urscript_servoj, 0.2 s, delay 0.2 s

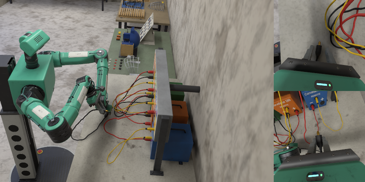R joints 115 57 -95 135 81 -93 91, 482 -241 264, 49 -12 -87, -24 -97 0, 21. L joints 96 3 -113 98 84 -95 162, 509 4 37, 20 46 -87, 92 -39 0, 43. Torso joints 626. Base. Camera 498 -1482 1287, 12 81 -58, 99 -10 7
servoj([2.0106, 0.9878, -1.6532, 2.3581, 1.4156, -1.6167, 1.5926]) # right
rq_move(205) # right
servoj([1.6799, 0.0451, -1.9717, 1.7170, 1.4584, -1.6627, 2.8343]) # left
rq_move(156) # left
set_torso([0.626])
set_base([0.000, 0.000, 0.0000])

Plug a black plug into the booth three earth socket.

servoj([2.0099, 0.9875, -1.6535, 2.3564, 1.4159, -1.6161, 1.5910]) # right
rq_move(255) # right
servoj([1.6394, 0.0379, -1.9966, 1.6976, 1.4181, -1.6391, 2.8498]) # left
set_base([0.000, 0.000, -0.0002])
